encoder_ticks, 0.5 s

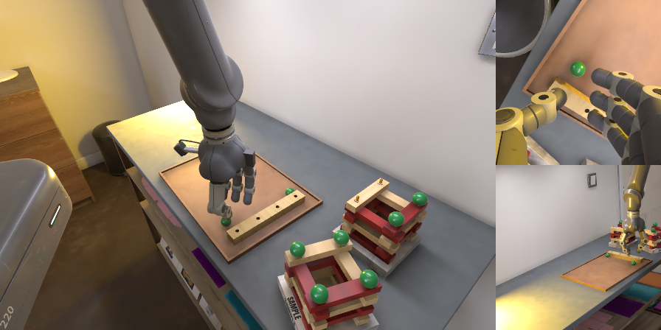R joints -39 36 -1 126 0 18 -29, 393 267 86, 2 3 -100, 52 86 4, 29, tips 0 -27 176, 30 24 178, 0 25 178, -30 24 178. Torso joints 847. Base. Camera 366 -195 531, 12 79 -60, 98 -20 -6
1606,2453,2040,3486,2044,2257,1714,29,0,-27,176,30,24,178,0,25,178,-30,24,178,847,0,0,2048

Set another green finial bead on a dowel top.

1560,2463,2026,3496,2069,2234,1772,28,0,-27,176,30,24,178,0,25,178,-30,25,178,847,0,0,2048
